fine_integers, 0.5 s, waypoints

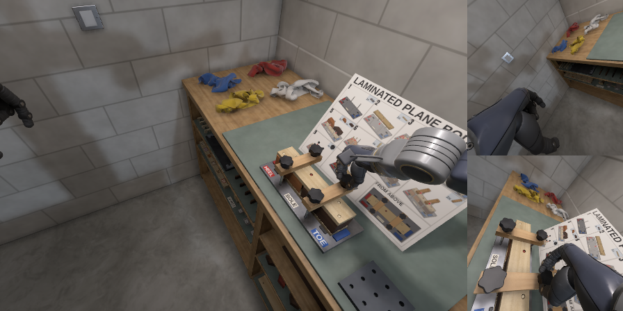R 462 -283 143, 1 1 -100, 100 -4 1, 22, tips 7 26 123, 22 57 124, 6 68 126, -10 43 56, -22 42 51. L 402 382 341, 0 0 -100, -100 0 0, 44, tips 15 -6 124, 15 -87 125, 6 -44 74, -10 -40 66, -21 -39 59. Base. Head 0 46. Camera 113 0 592, 69 0 -72, 0 -100 0
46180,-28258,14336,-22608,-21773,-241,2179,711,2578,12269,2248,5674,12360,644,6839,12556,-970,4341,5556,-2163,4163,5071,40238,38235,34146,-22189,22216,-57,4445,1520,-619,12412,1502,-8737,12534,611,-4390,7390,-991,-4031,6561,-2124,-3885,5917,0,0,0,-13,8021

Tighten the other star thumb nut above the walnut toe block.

46204,-28226,14333,-22787,-21556,-260,2854,751,2165,12301,2251,6093,12416,681,7186,12602,-981,4367,5534,-2128,4164,5074,40227,38217,34166,-22195,22223,-65,4449,1519,-616,12409,1493,-8742,12580,613,-4391,7400,-997,-4036,6540,-2092,-3887,5917,12,21,-3,-16,8022
